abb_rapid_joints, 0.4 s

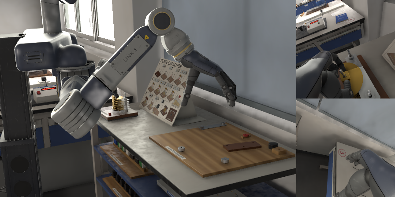R joints 90 91 -48 93 82 -96 14, 401 -490 360, 0 0 -100, 97 -26 0, 96, tips 15 -12 123, 21 106 124, 4 106 125, -13 107 122, -28 104 102. L joints 83 44 -30 76 3 -76 58, 323 738 93, 32 9 -94, 24 -97 -1, 14, tips 16 -27 107, 18 -66 108, 7 -45 62, -10 -43 56, -22 -41 51. Torso joints 616. Base. Camera 26 -1559 651, 20 95 -24, 98 -21 -5
T_ROB_R: MoveAbsJ [90.2,90.7,-47.8,92.6,81.9,-96.5,13.9], vmax, fine, tool0;
T_ROB_R: g_MoveTo 96.0;
T_ROB_R: Set_thumb [15.0,-12.1,123.1];
T_ROB_R: Set_index [21.1,105.7,124.2];
T_ROB_R: Set_middle [4.0,106.3,125.3];
T_ROB_R: Set_ring [-12.5,106.7,121.6];
T_ROB_R: Set_little [-28.1,104.4,102.2];
T_ROB_L: MoveAbsJ [83.2,43.5,-30.5,75.8,2.8,-76.5,57.8], vmax, fine, tool0;
T_ROB_L: g_MoveTo 13.5;
T_ROB_L: Set_thumb [16.5,-27.0,106.8];
T_ROB_L: Set_index [17.6,-65.9,108.2];
T_ROB_L: Set_middle [6.5,-45.1,62.3];
T_ROB_L: Set_ring [-10.1,-43.4,56.2];
T_ROB_L: Set_little [-21.8,-41.5,50.9];
Set_torso [616.1];
Set_base [0.0,0.0,0.0];

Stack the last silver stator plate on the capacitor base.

T_ROB_R: Set_thumb [14.9,-12.0,123.1];
T_ROB_L: g_MoveTo 17.7;
T_ROB_L: Set_thumb [16.5,-23.2,106.8];
T_ROB_L: Set_index [16.6,-69.7,108.4];
T_ROB_L: Set_middle [6.5,-44.1,71.3];
T_ROB_L: Set_ring [-10.0,-39.2,62.6];
T_ROB_L: Set_little [-20.9,-39.2,56.2];
Set_base [-0.1,-0.1,0.0];
